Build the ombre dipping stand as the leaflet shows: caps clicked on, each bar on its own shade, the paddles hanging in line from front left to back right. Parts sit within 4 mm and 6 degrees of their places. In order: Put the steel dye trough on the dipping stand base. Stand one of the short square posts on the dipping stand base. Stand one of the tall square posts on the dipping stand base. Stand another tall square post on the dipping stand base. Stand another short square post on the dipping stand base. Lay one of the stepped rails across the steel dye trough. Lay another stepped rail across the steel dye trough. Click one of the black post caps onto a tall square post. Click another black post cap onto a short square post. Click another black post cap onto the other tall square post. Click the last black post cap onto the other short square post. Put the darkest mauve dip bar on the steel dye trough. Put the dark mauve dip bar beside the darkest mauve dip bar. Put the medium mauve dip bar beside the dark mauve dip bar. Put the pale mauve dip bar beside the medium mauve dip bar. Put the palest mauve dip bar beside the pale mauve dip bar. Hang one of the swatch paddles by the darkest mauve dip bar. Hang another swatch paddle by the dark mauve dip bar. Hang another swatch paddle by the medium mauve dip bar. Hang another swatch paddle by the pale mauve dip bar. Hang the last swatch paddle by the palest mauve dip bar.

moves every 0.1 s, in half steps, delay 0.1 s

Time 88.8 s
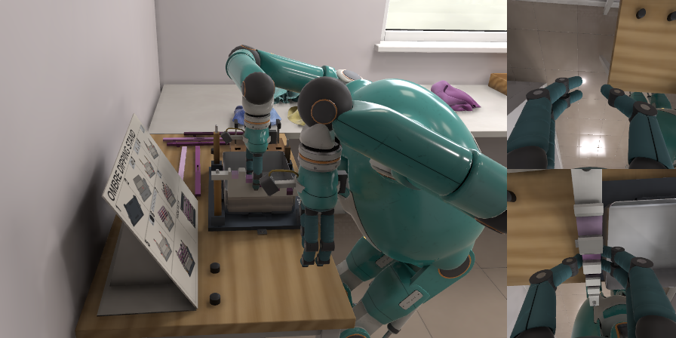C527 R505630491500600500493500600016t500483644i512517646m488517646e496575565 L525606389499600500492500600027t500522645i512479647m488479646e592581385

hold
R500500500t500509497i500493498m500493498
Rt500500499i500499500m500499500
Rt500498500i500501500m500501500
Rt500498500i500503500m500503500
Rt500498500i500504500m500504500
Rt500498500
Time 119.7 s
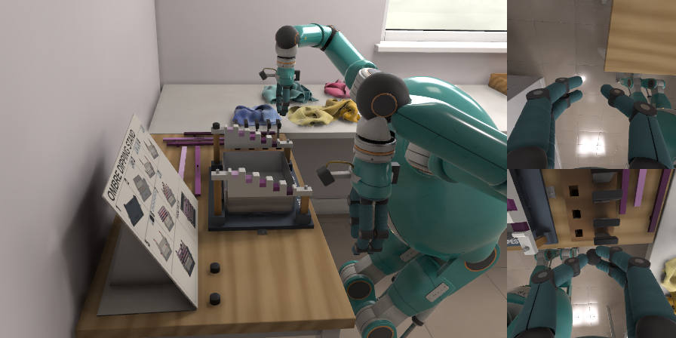C527 R529622598499600500493500600009t500487643i512514646m488514645e572575661 L546606397499600500492500600027t500522645i512479647m488479646e613581393

R506510391500500500500e405470441
R508512396e408476433
R507516407e418484432
R503522437e445492450
R502524465e470500471
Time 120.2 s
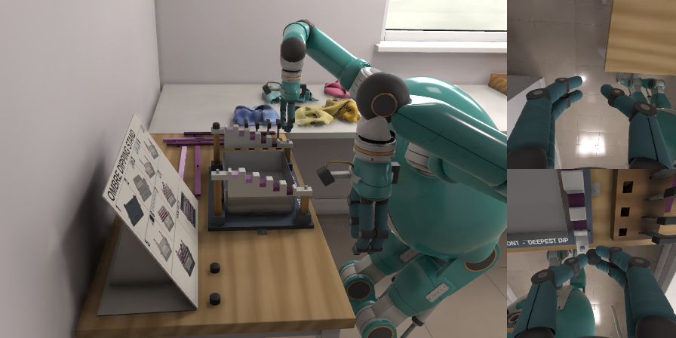C527 R530625571499600501493499600009t500487643i512514646m488514645e546568645 L546606397499600500492500600027t500522645i512479647m488479646e613581393

R500516487e489500490
R501506498500500500500e497500496
hold
R500498500
R500500500
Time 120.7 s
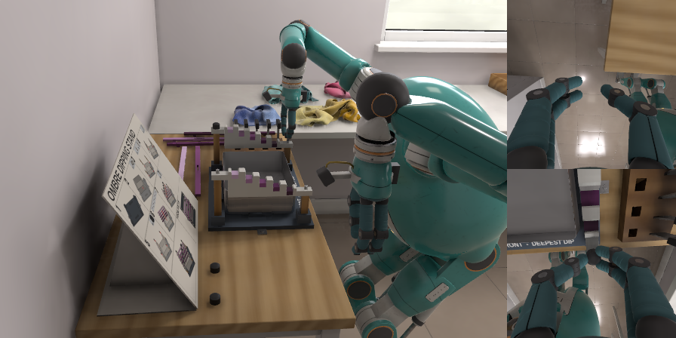C527 R531628568499600501493499600009t500487643i512514646m488514645e541568641 L546606397499600500492500600027t500522645i512479647m488479646e613581393

R499506502
R499514502
R498516499
R498514499
hold
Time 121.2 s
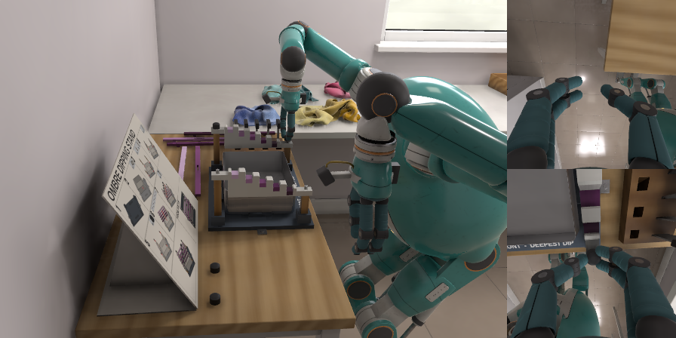C527 R530631568499600501493499600009t500487643i512514646m488514645e541569641 L546606397499600500492500600027t500522645i512479647m488479646e613581393

hold
hold
R500510500
R500520500t500530483i500471484
R502526501
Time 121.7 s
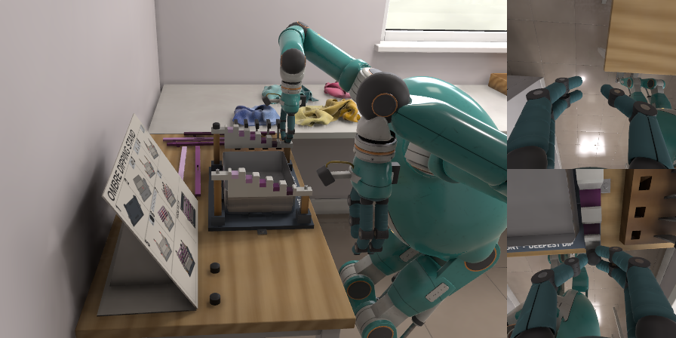C527 R530632568499600501493499600009t500487643i512513646m488514645e541570641 L546606397499600500492500600027t500522645i512479647m488479646e613581393

R502532501
Rt500531481i500474487m500475488
hold
R499528502
R499526502501500498500
R499516502
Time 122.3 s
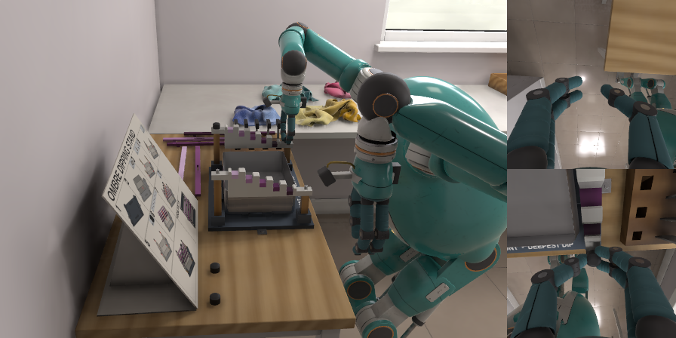C527 R530633568498600501493498600009t500487643i512513645m488513644e540570641 L546606397499600500492500600027t500522645i512479647m488479646e613581393

R499506502
R499498502
R499492502
R500492500
hold
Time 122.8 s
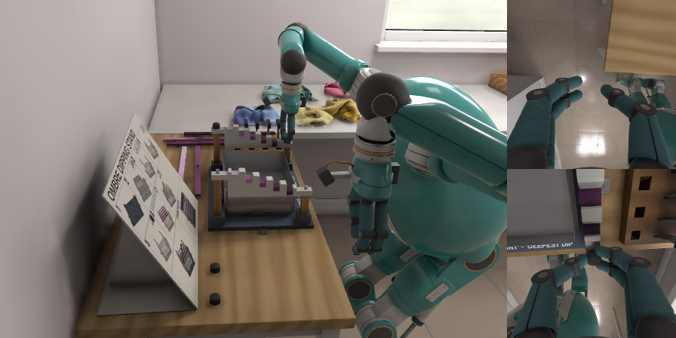C527 R530632568499600502493498600009t500487643i512514646m488514645e540570641 L546606397499600500492500600027t500522645i512479647m488479646e613581393

hold
hold
R500504500
R500506500t500524487i500479491m500480492
R500504500t500509497i500493498m500493498
Rt500499500i500501500m500501500
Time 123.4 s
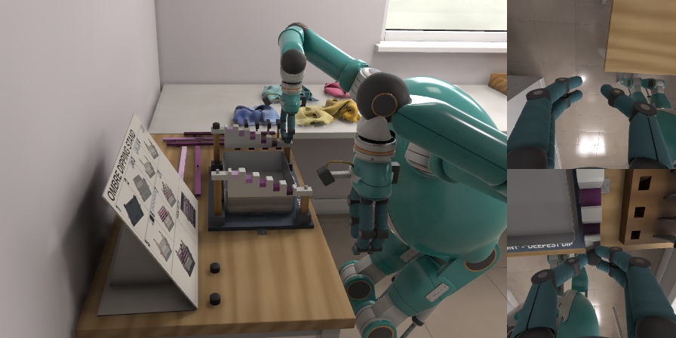C527 R530632568499600502493498600010t500487643i512514646m488514645e540570641 L546606397499600500492500600027t500522645i512479647m488479646e613581393

Rt500498500i500502500m500502500
Rt500497500i500503500m500503500
Ri500503500m500503500
hold
Rt500499499
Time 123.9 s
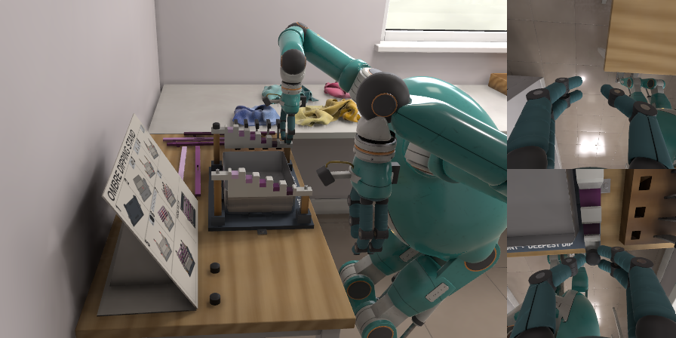C527 R530632568499600502493498600017t500483644i512517646m488517646e540570641 L546606397499600500492500600027t500522645i512479647m488479646e613581393

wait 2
Rt500499501i500502500m500501500
Rt500497501m500502500
Rt500497502i500503501m500502501
Rt500497501i500502500m500502501
hold
R500498500i500501500 L497502501
R500486500 L486510506
R498470504t500499500 L470522512
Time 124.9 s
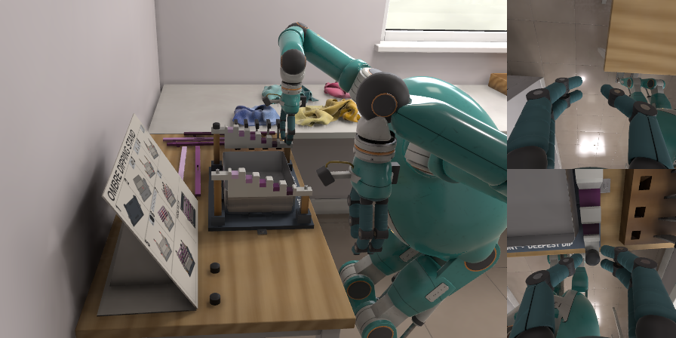C527 R530632568499600502493498600026t500478645i512521646m488521647e540570641 L546606397499600500492500600027t500522645i512479647m488479646e613581393

R494452517e524482514 L447538520
R490438533e538482526 L430550527
R481444555498500499500e550496539 L421556532
R474454574 L418560533
R474462583498500499500 L416560534
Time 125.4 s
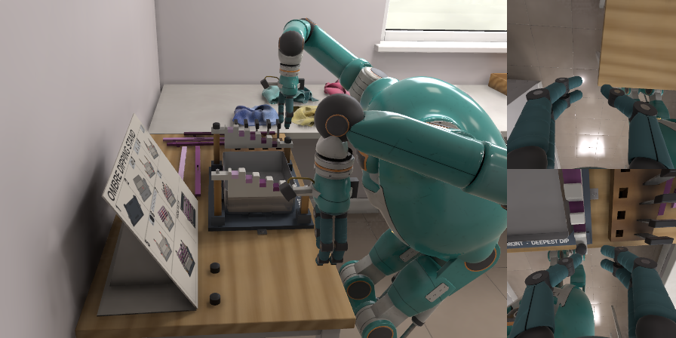C527 R528619575499600501493499600027t500477645i512521647m488521647e548567647 L531617403500600500492500600027t500522645i512479647m488479646e602578393

R473468585 L416560534t500501500i500499500m500499500
R471470584500500500500 L417560532
R471472584500500500500 L417560532
R476472580 L416560534
R477474571500502500500 L416558534
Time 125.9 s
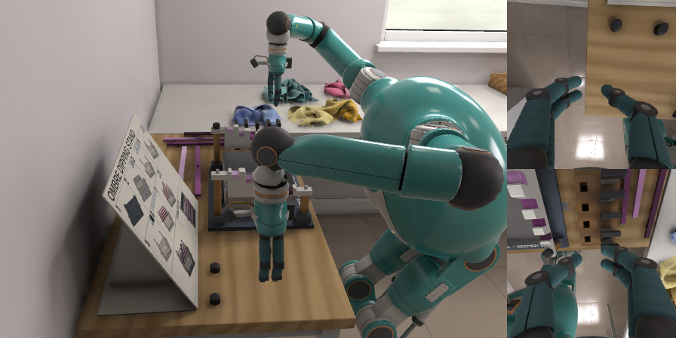C527 R520610598499600499493501600027t500477645i512521647m488521647e563572657 L507634412500600500492500600028t500523645i512478647m488478646e580578396

R483482552 L420556529
R488490532500500500500 L427552528
R495494515 L444540521
L464526513
L483512507
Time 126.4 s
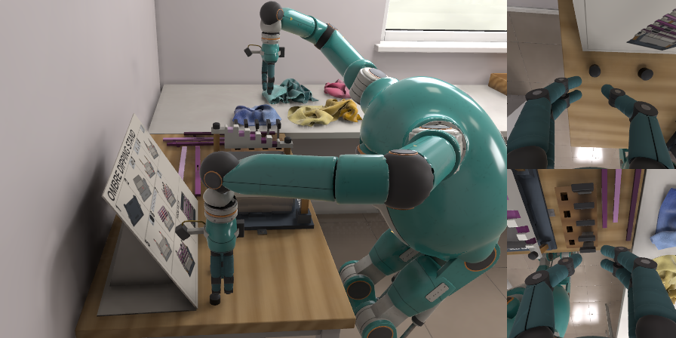C527 R516605611499600498493502600027t500477645i512521647m488521647e568573660 L487648420500600499492501600028t500523645i512478647m488478646e559583404

hold
hold
hold
hold
L500516500
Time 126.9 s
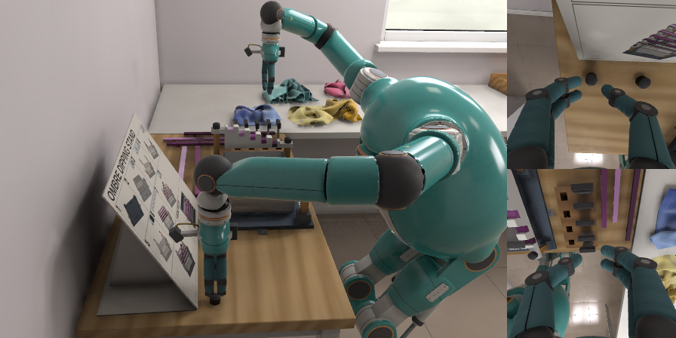C527 R516605611499600499494501600027t500477645i512521647m488521647e568573660 L485649421499600499492501600028t500523645i512478647m488478646e557584405

L499534502502500501500
L499540502
L500532500
L500520500
hold
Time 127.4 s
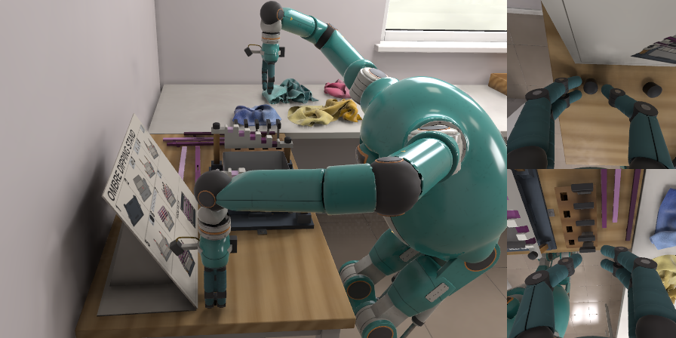C527 R516605611499600499493501600027t500477645i512521647m488521647e568573660 L484657421499600500492500600028t500523645i512478647m488478646e557586404

hold
Lt500496500i500505500m500504500
Lt500495500m500505500
Lt500495500i500505500
Lt500495500i500505500m500505500
Lt500495500i500505500m500505500
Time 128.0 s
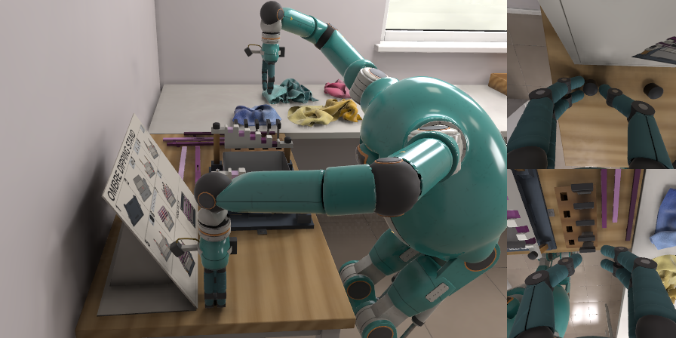C527 R516605611499600499494501600027t500477645i512521647m488521647e568573660 L484658421499600500492500600020t500519645i512482647m488482647e557587405

Lt500495500i500505500m500505500
Lt500499500i500501500m500501500
Lt500486494i500511496m500510496
Lt500473485i500521490m500520490
Lt500467479i500527485m500526486
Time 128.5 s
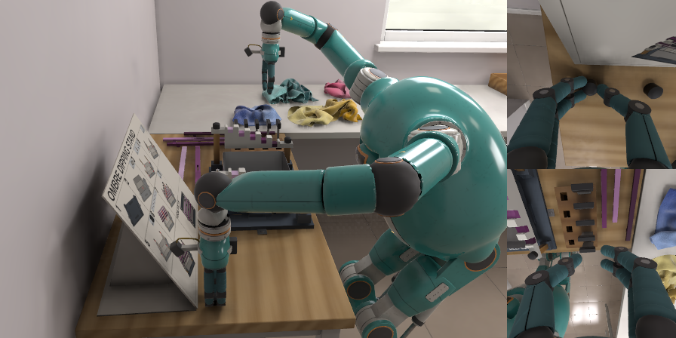C527 R516605611499600499494501600027t500477645i512521647m488521647e568573660 L484657421499600500492500600012t500515645i512486647m488486646e557587404

Lm500525487
Lt500468480i500529485m500526487
hold
Li500530484
hold
L500498500
L499484506
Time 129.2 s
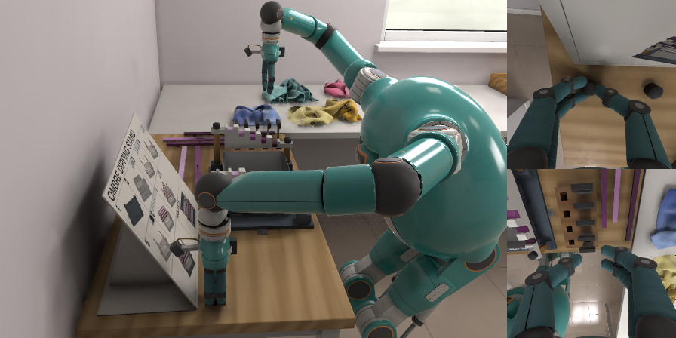C527 R516605611499600499494501600027t500477645i512521647m488521647e568573660 L484658421499600500492500600010t500513644i512486647m488487646e557587404

L499468515
L499452538
L498442562
L497436577498500499500
L497438581e475470528
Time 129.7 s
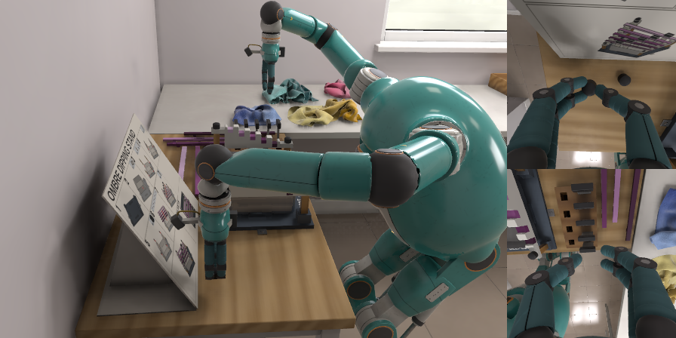C527 R516605611499600499494501600027t500477645i512521647m488521647e568573660 L484646431499600500492500600010t500513644i512486647m488487646e555584406

L497438581
L497436581
L496436583500500500500
L496438583498500499500
L496438583
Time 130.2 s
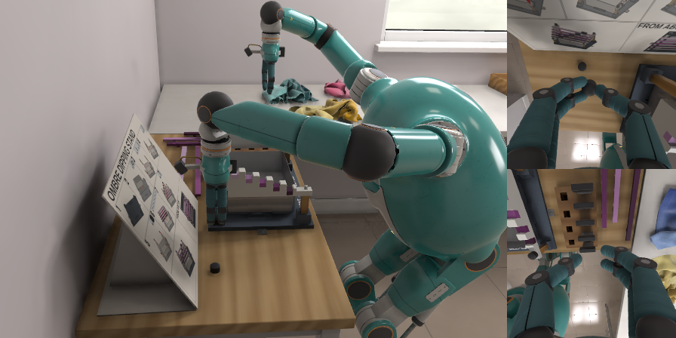C527 R516605611499600499494501600027t500477645i512521647m488521647e568573660 L483628454499600499491501600010t500513644i512486647m488487646e548576414

L497442586
L497448590e467470557
L496456592e467472562
L496470592497500501500e468478564
L495488585
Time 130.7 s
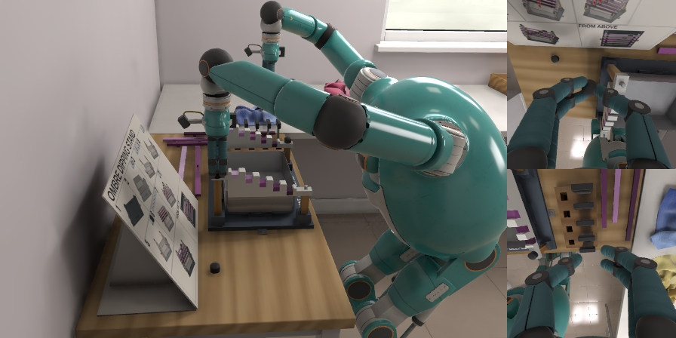C527 R516605611499600499494501600027t500477645i512521647m488521647e568573660 L482614479499600498491502600010t500513644i512486647m488487646e539569429

L497506559
L499516533
L501514512
L501506503
hold
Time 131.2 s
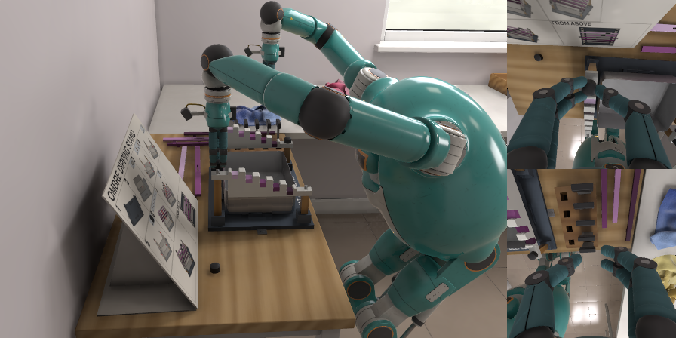C527 R516605611499600499493501600027t500477645i512521647m488521647e568573660 L482615490499600497491503600010t500513644i512486647m488487646e534568439

Lt500469481i500531483
hold
hold
hold
L499502497
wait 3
L500506504500502500500
L499512506
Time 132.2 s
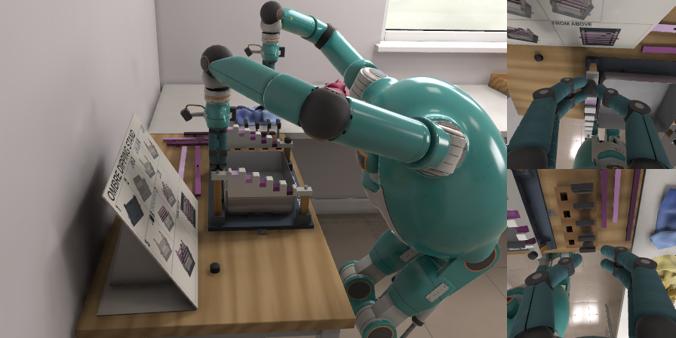C527 R516605611499600499494501600027t500477645i512521647m488521647e568573660 L482616490499600497491503600010t500513644i512486647m488487646e534568438

L498516504
L500514500
L500508500
hold
L500500500
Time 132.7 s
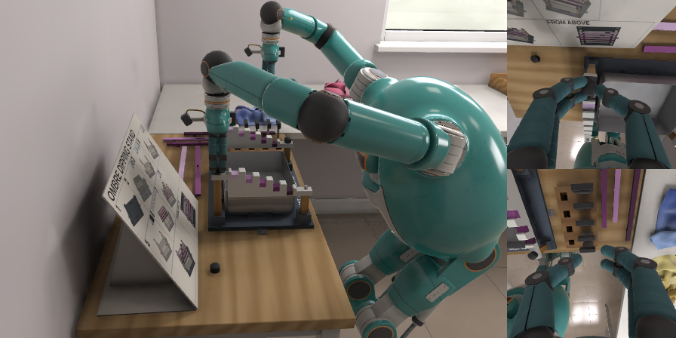C527 R516605611499600499494501600027t500477645i512521647m488521647e568573660 L482619491499600497492503600010t500513644i512486646m488487646e533570438

hold
L500502500
L500510500
L500520500
L500526500
L501534498
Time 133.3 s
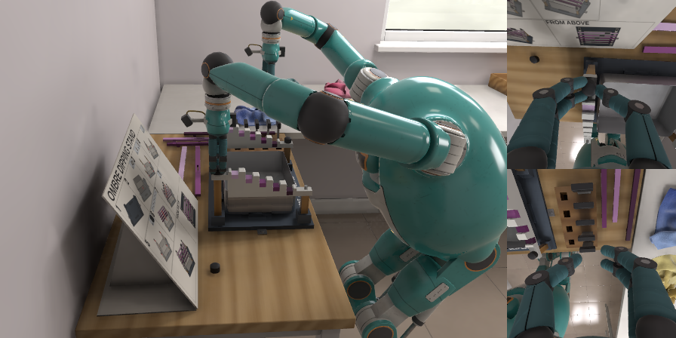C527 R517605611499600499494501600027t500477645i512521647m488521647e568573660 L482620491498600497492503600009t500513644i512486646m488487645e533570438

L499534497t500468480i500528486m500526487
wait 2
L499530497
L499522497
L499512497
L499502497
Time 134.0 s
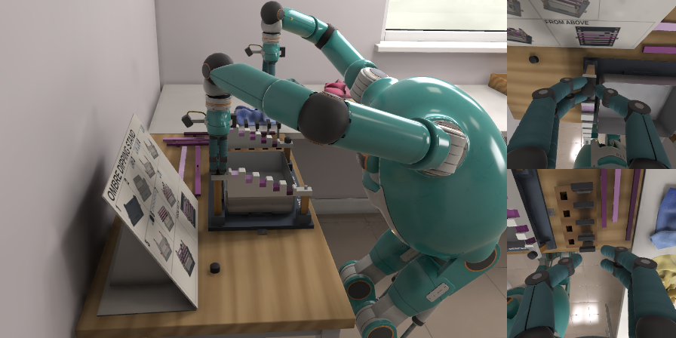C527 R517605611499600499494501600027t500477645i512521647m488521647e568573660 L482620491498600497492503600009t500512643i512485646m488487645e533571438

L499496497
L501494498
Li500530485
hold
hold
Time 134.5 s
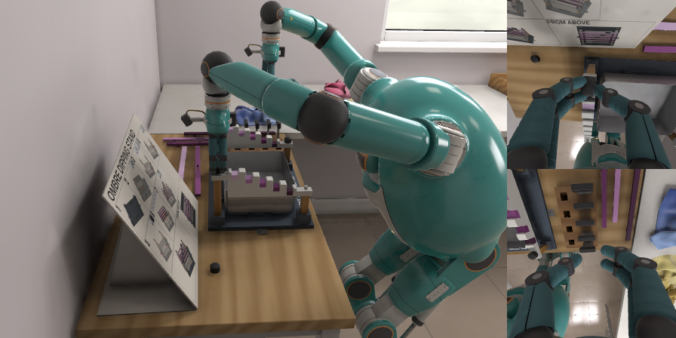C527 R516605611499600499494501600027t500477645i512521647m488521647e568573660 L482619491499600497492503600009t500512643i512485647m488487646e533570438

L499502502
L500504500t500476487i500523490m500521491
L500504500t500491496i500508497m500507497
Lt500501500i500499500m500499500
Lt500502500i500498500m500498500
Lt500503500i500498500m500498500
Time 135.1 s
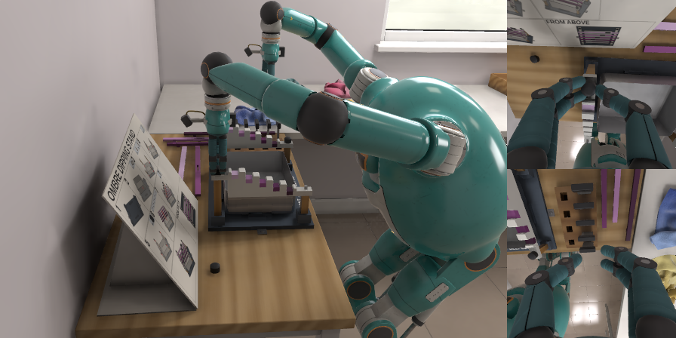C527 R516605611499600499494501600027t500477645i512521647m488521647e568573660 L482620491499600497492503600013t500514644i512483647m488485646e533570438

Lt500503500i500497500m500497500
Lt500507501i500495500m500494500
Lt500507501i500496499
Lt500505501
hold
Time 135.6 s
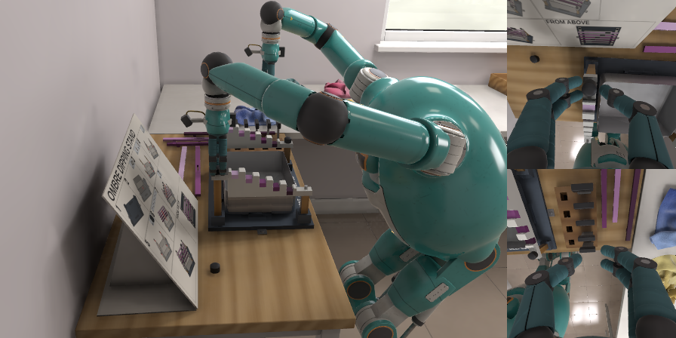C527 R516605611499600499494501600027t500477645i512521647m488521647e568573660 L482620491499600497492503600026t500521645i512478647m488479646e533570438

Lt500501501
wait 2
L500490496503500499500
L499482493505500498500i500501500
L498484495
hold
